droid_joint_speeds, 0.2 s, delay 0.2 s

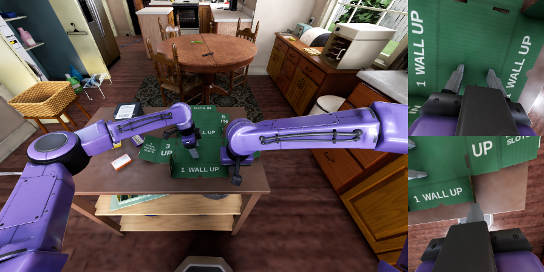R joints 130 31 55 120 -54 -73 94, 432 -87 872, 18 1 -98, 5 -100 0, 0. L joints 93 27 81 81 -54 -86 -10, 561 54 817, 1 -22 -98, -100 -5 0, 56. Torso joints 633. Base. Head 2 46. Camera 126 2 1351, 70 2 -71, 3 -100 0

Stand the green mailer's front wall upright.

[-0.04, -0.08, 0.03, -0.34, 0.18, -0.11, -0.24, 1.00, 0.00, 0.00, 0.00, -0.01, 0.00, 0.00, 0.00, 0.41, 0.000, 0.000, 0.000, 0.00, 0.00, 0.00]
